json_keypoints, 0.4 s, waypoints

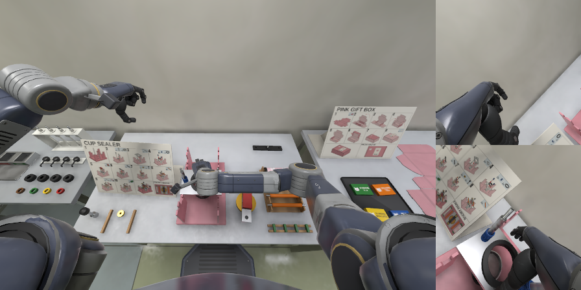R 394 83 897, 2 0 -100, 94 33 2, 96, tips 15 -20 119, 21 114 119, 4 115 120, -12 115 117, -28 109 99. L 502 268 1197, 26 -7 -96, -93 25 -26, 41, tips 15 -9 117, 15 -85 118, 6 -43 74, -10 -40 66, -21 -39 59. Base. Head 0 52. Camera 108 2 1513, 61 0 -79, 0 -100 0
{"right": {"points": [391.9, 83.0, 1016.8, 339.3, 63.7, 895.8, 448.7, 102.5, 897.8], "thumb": [15.1, -19.8, 118.7], "index": [20.8, 114.1, 119.2], "middle": [3.8, 114.6, 120.2], "ring": [-12.4, 114.7, 117.2], "little": [-27.8, 109.2, 98.9]}, "left": {"points": [470.8, 276.2, 1312.7, 473.2, 275.8, 1188.9, 529.8, 260.6, 1205.0], "thumb": [14.9, -8.6, 117.2], "index": [15.3, -85.3, 118.0], "middle": [6.2, -43.2, 74.0], "ring": [-10.2, -39.9, 66.1], "little": [-21.2, -39.4, 59.4]}, "base": [0.0, 0.0, 0.000], "head": [0.000, 0.908]}

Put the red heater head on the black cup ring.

{"right": {"points": [392.1, 83.7, 1172.7, 339.5, 64.0, 1051.8, 448.8, 103.0, 1053.6], "thumb": [14.9, -19.9, 118.6], "index": [20.7, 114.6, 119.4], "middle": [3.8, 114.6, 121.2], "ring": [-12.2, 114.2, 116.9], "little": [-28.5, 111.6, 96.7]}, "left": {"points": [470.9, 276.2, 1312.7, 472.8, 276.1, 1188.8, 530.3, 260.6, 1205.1], "thumb": [15.0, -8.1, 116.9], "index": [15.3, -85.5, 118.1], "middle": [6.3, -43.4, 73.7], "ring": [-10.3, -40.0, 65.6], "little": [-21.3, -38.7, 58.7]}, "base": [-0.1, 0.1, 0.000], "head": [-0.003, 0.906]}
